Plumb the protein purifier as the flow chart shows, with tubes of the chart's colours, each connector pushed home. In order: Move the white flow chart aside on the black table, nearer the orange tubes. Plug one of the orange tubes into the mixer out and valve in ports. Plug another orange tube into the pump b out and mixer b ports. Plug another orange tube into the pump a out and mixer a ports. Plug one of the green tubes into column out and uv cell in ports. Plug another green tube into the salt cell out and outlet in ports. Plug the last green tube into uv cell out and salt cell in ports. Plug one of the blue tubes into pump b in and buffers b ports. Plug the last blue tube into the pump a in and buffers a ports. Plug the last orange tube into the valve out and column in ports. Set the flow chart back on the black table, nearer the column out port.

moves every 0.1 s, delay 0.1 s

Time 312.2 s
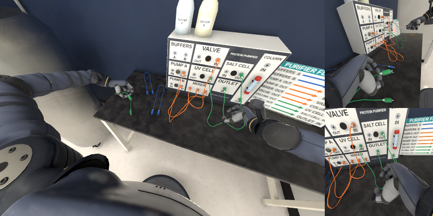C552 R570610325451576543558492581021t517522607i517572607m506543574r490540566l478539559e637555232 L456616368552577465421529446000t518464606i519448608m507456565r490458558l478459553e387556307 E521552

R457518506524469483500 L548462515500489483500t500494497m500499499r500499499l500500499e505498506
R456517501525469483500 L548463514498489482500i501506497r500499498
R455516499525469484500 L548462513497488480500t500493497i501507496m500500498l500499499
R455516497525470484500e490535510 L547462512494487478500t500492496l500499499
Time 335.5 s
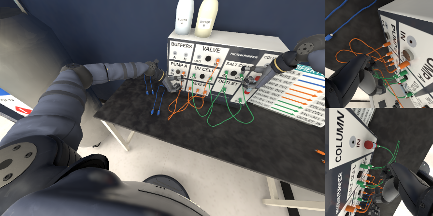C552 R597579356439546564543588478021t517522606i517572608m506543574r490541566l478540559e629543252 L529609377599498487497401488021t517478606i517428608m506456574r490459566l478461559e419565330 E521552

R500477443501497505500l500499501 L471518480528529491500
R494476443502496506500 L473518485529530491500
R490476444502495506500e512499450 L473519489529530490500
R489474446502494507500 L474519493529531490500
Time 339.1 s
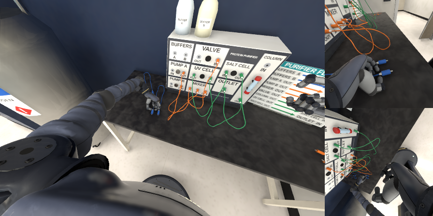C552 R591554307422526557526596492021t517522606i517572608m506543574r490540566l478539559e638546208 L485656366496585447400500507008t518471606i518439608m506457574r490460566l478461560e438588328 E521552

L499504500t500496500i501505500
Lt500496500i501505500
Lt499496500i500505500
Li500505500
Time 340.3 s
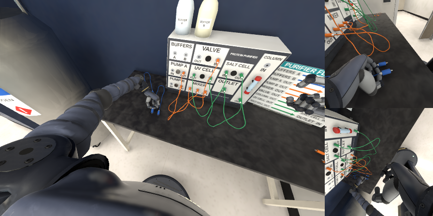C552 R591554307422526557526596492021t517522606i517572608m506543574r490540566l478539559e638546208 L485652366496585447400500507000t518464606i519448608m506457571r490460563l479460557e434587328 E521552

Lm500500497r500500497l500500498
hold
R497502500499502501500 L499496500m500500497r500499498l500499498
R491507502496506504500 L499487500499499500500
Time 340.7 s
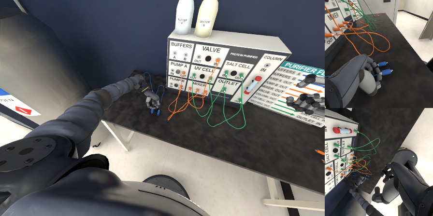C552 R591555307423526558525596491021t517522606i517572608m506543574r490540566l478539559e638546208 L485652366496585447400500507000t518464606i519448608m506456567r490460560l479460554e434587328 E521552

R482515504492510508500 L499474501497498499500
R469524508489515511500 L499461502494496498500m500499499r499499499e487484504
R459532511488518513500 L499450504491494498500
R453538514487519514500 L498442506488492497500
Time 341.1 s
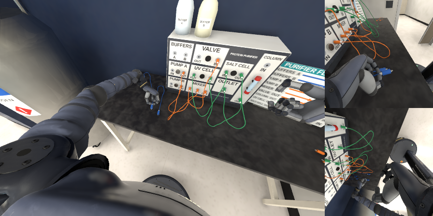C552 R579564311432524569507596473021t517522606i517572608m506543574r490540566l478539559e638546213 L485636366501580440400502502000t518464606i519448608m506456565r490459559l479459553e429581329 E521552

R451541515486520515500e500497531 L499437508486490496500
R449542515486520515500e497497540 L499437509484490496500t500496498i500504498l500500499
R449542515486520514500 L500437509483489496500r500499499
R449542515486521514500 L502437509482488495500
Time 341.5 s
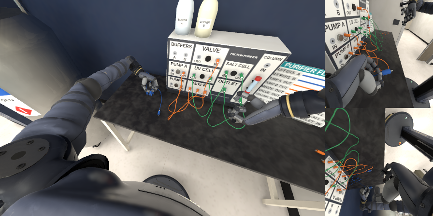C552 R558582318449528582477587456021t517522606i517572608m506543574r490540566l478539559e637546229 L485609369516565426401507485000t518464606i519448608m506456565r490458558l478459553e426574331 E521552

R449541516486521514500 L503438508481487495500t500495498i501505498m500500499r500499499l500499499e494485502
R450540516487520514500 L503439507480486495500t500494497i501506497m500500498r500499499e490486501
R450539516488519514500 L504438507480486495500t500493497i501507496r500499498l500499499
R450540516488519514500 L506438506479485494500t501492496e486499494
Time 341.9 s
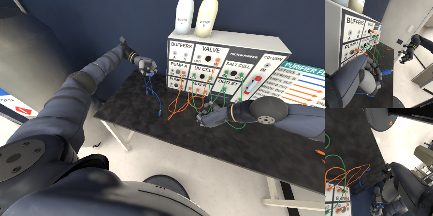C552 R537600324468536588447570452021t517522606i517572608m506543574r490540566l478539559e629550253 L487581372536540416407507464000t518464606i519449608m506455563r490457557l478458552e423568331 E521552

R449540517487520514500 L507439504477484494500t501491496i502508495e485509492
R448540518487521514500 L506440501476483494500e483516490
R448539519488520514500 L505439500476482493500m500499499e482519487
R448538518488520514500 L504439497475482492500e480518485
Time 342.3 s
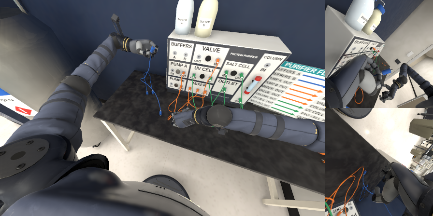C552 R516618331485549586422547460021t517522606i517572608m506543574r490540566l478539559e613570272 L491553374559508419419499441000t518464606i519449608m506455563r490457556l478458551e416573327 E521552

R451536517488519513500 L503441494474482492500e476512483
R457531515490518511500 L501444491474482492500e474509482
R466525513491516510500 L499448490475482493500e471501481
R475518509493513508500 L497455489477483493500
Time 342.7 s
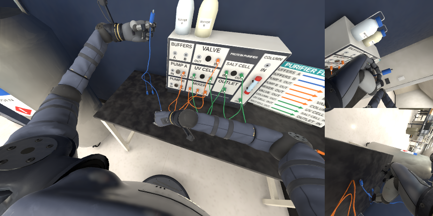C552 R497631337497561579407527476021t517522606i517572608m506543574r490540566l478539559e594590279 L492528371577474441436482425000t518464606i519449608m506455562r490457556l478458551e405576320 E521552

R485511506495509506500 L495461488478484493500
R494506503 L493468488480486493500
L492474490484489494500t500494497i501506497
L492481493489492497500t500496498i501504498
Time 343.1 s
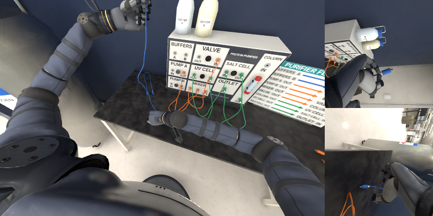C552 R493634339500565576404521483021t517522606i517572608m506543574r490540566l478539559e589595279 L489512368582453468450466421000t518464606i519449608m506455562r490457556l478458551e392569311 E521552

L492488496494496498500m500501501r500500501
R500500500 L492492498m500501502r500501501l501501501
L494497500499500500500
hold
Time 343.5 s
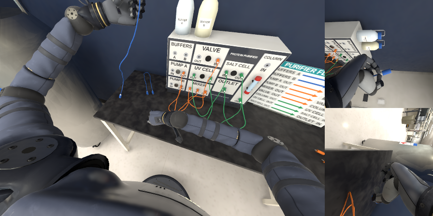C552 R493635339500564576404521482021t517522606i517572608m506543574r490540566l478539559e589595278 L486509367583450474452462421000t518464607i520449608m506456564r490458557l478459552e389565308 E521552

L500499500
hold
hold
hold
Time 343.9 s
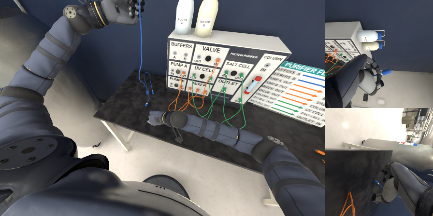C552 R493634339500564576404521482021t517522606i517572608m506543574r490540566l478539559e589595278 L486509367583450474452462421000t518464607i520449608m506456564r490458557l478459552e388565308 E521552

hold
hold
hold
hold
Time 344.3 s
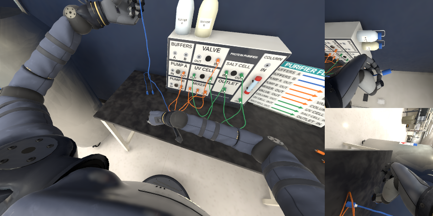C552 R493634339500564576404521482021t517522606i517572608m506543574r490540566l478539559e589595278 L486509367583450474452462421000t518464607i520449608m506456564r490458557l478459552e389565308 E521552

hold
hold
hold
hold
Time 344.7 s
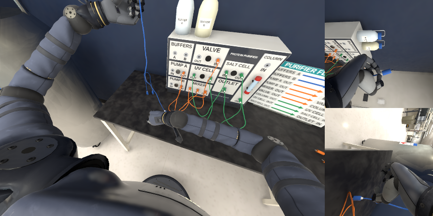C552 R493634339500564576404521482021t517522606i517572608m506543574r490540566l478539559e589595278 L486509367583450474452462421000t518464607i520449608m506456564r490458557l478459552e389565308 E521552

hold
hold
L500502499
L500504500
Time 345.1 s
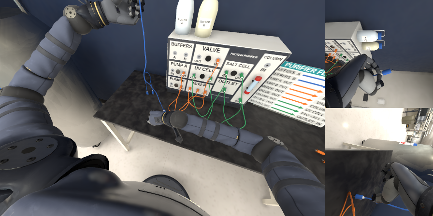C552 R493634339500564576404521482021t517522606i517572608m506543574r490540566l478539559e589595278 L486509367583450474452462421000t518464607i520449608m506456564r490458557l478459552e388565308 E521552

L500506500
L500507500
L500509499
L500508499
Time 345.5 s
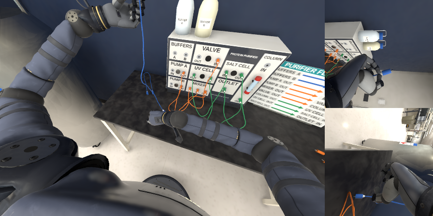C552 R493635339500564576404521482021t517522606i517572608m506543574r490540566l478539559e589595278 L486512367583450474452462421000t518464607i520449608m506456564r490458557l478459552e388567307 E521552

L501506499
L501504500
hold
hold
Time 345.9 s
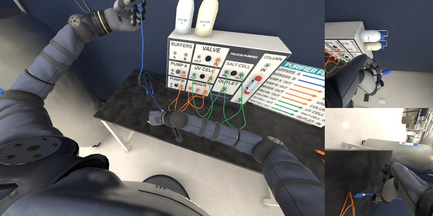C552 R493634339500564576404521482021t517522606i517572608m506543574r490540566l478539559e589595278 L486514367583450474452462421000t518464607i520449608m506456564r490458557l478459552e388568306 E521552

hold
hold
hold
hold
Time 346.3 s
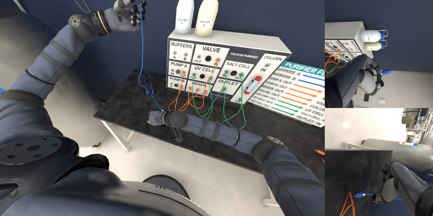C552 R493634339500564576404521482021t517522606i517572608m506543574r490540566l478539559e589595278 L486514367583450474452462421000t518464607i520449608m506456564r490458557l478459552e388568306 E521552

R504502504499497496500
R509505509498492492500
R517509516497487487500
R522513522497484484500 L500500500
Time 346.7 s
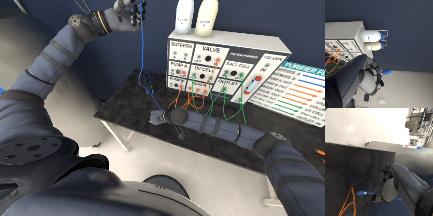C552 R497637343499566575409531472021t517522606i517572608m506543574r490540566l478539559e590587283 L486514367583450474452462421000t518464607i520449608m506456564r490458557l478459552e388568307 E521552

R521513525497484484500
R516512523497486487500
R508510519498492491500
R501507515499497496500
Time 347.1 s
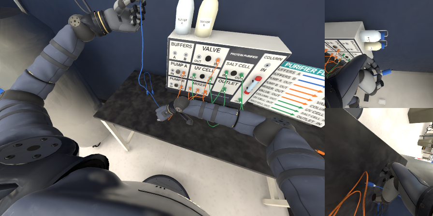C552 R504642352498569572424546455021t517522606i517572608m506543574r490540566l478539559e585579288 L486514367583450474452462421000t518464607i520449608m506456564r490458557l478459552e388568306 E521552

R498504508
Re497497502
hold
hold
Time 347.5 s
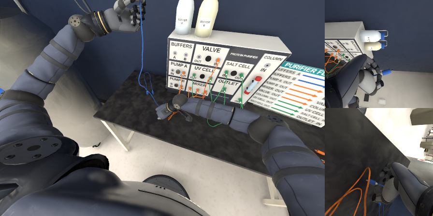C552 R503643355498569572424546454021t517522606i517572608m506543574r490540566l478539559e583578289 L486514367583450474452462421000t518464607i520449608m506456564r490458557l478459552e388568306 E521552

hold
hold
R498502502t501505500i501495500
R495504504500500499500
R493506507500501499500i501495500
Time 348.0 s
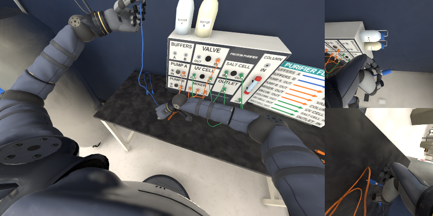C552 R502644355499569572424547454016t517525606i517569608m506543574r490540566l478539559e581579290 L486514367583450474452462421000t518464607i520449608m506456564r490458557l478459552e388568306 E521552

R493508511500502499500t500502500
R494508512
R496506511t500498499i500498499e487509501
R498504509500500500500t500501499i500495498m500500498r500501498l501500499e490511499
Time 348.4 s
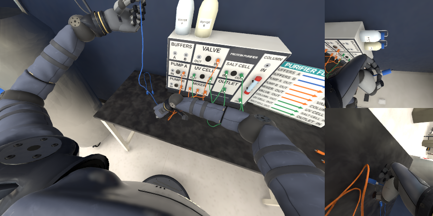C552 R500647360501569572424547455013t517527606i518566608m506543574r490540566l478539559e575581290 L486514367583450474452462421000t518464607i520449608m506456564r490458557l478459552e388568306 E521552

R499504505t500500499i500499500m500500499r500501500l501500500e493510498
R500502503t500504499i500497499m500500499r500500499l500500499
Rt500500501i500502501m500500501r500500501l500500501
R500499500t500500501
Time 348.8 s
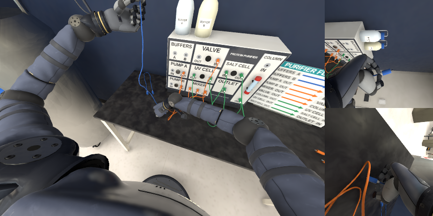C552 R499649362501570572424547455010t517529606i518564607m506543573r490540566l479539559e573584290 L486514367583450474452462421000t518464607i520449608m506456564r490458557l478459552e388568306 E521552

hold
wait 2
R500501501
R500501502
R499501502
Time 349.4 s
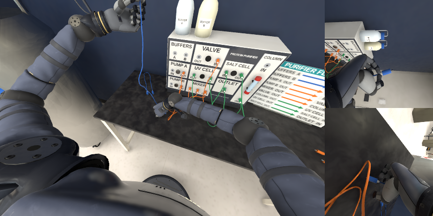C552 R500649362501569572424547455011t517528606i518566608m506543574r490541566l479539560e573584290 L486514367583450474452462421000t518464607i520449608m506456564r490458557l478459552e388568306 E521552

hold
hold
hold
Rt500502500i500497500
Rt500505500i500495500
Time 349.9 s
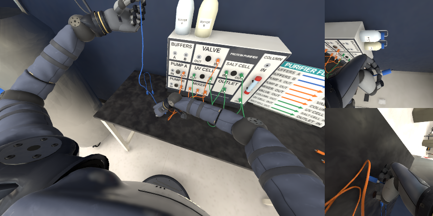C552 R499649363501569572424547455011t517528606i518565608m506543574r490541566l479539560e572584290 L486514367583450474452462421000t518464607i520449608m506456564r490458557l478459552e388568306 E521552

Ri500495500
Ri500495500
R500500500t500502500i500495500
Ri501495500
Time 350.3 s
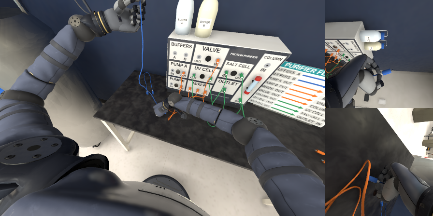C552 R499649363501569572424547455003t517533606i518559608m506543574r490541566l479539560e573584290 L486514367583450474452462421000t518464607i520449608m506456564r490458557l478459552e388568306 E521552

R500500500t500502500i501495500
Rt500503500i501495500
Rt500503500i500495499
R500499500t500499500i500499499
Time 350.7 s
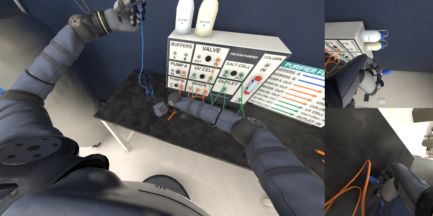C552 R499649363501569572424547455000t517535607i519554609m506543574r490541566l479539560e572584290 L486514367583450474452462421000t518464607i520449608m506456564r490458557l478459552e388568306 E521552

R500495500t501502498i501496498r500500499l500500499
R500492500t501506496i501493496m500500497r500500497l500500497
R501494500t501509496i501492496l501500497
Rm500500497r500500497
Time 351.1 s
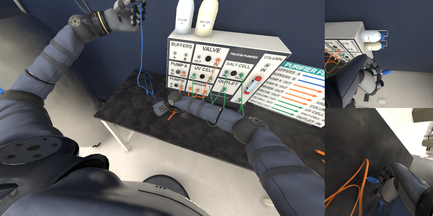C552 R499647363501569572424547455000t518536606i519552607m506543571r490540564l479539557e573583290 L486514367583450474452462421000t518464607i520449608m506456564r490458557l478459552e388568306 E521552

Ri502493496m500500497r500500497l501501498
Rm500500497l501500498
Rt501508496i501492495m500500497r500500497l500500498
Rm500500497r500500497l500500498
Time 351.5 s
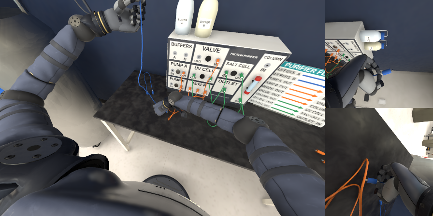C552 R499647363501569572424547455000t517536606i523552608m506543568r490540561l479539555e573583290 L486514367583450474452462421000t518464607i520449608m506456564r490458557l478459552e388568306 E521552

hold
Ri497493496m500500497r500501497l500501498
hold
hold
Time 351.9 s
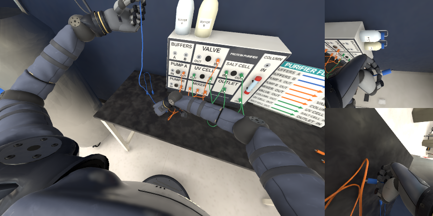C552 R499647363501569572424547455000t516536606i519552608m506543565r491541557l479540552e573583290 L486514367583450474452462421000t518464607i520449608m506456564r490458557l478459552e388568306 E521552

Rt502508496i502492495m500501499r499501499l500501499
hold
hold
Rm500501499r500501499l500501499
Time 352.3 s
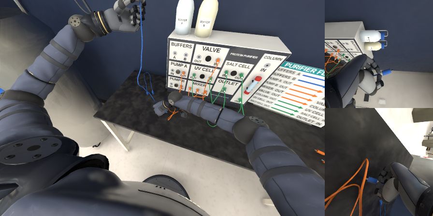C552 R499647363501569572424547455000t516536606i519552608m506544563r490542556l478542551e573583290 L486514367583450474452462421000t518464607i520449608m506456564r490458557l478459552e388568306 E521552

hold
R500496500 L500503500499499501500
R500487500 L501509501496498504500
R500477500501499499500 L502519503493497507500
R500468499503497498500 L503530505491496508500
